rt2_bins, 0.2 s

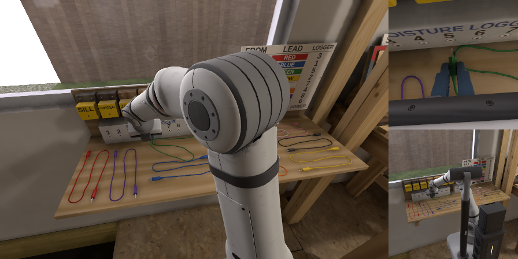R 573 237 52, 50 1 -87, 2 -100 0, 11. Base. Head -9 38. Camera 9 137 514, 78 -12 -61, -15 -99 0

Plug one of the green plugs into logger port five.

0 131 129 127 128 128 128 255 128 128 128 128 128
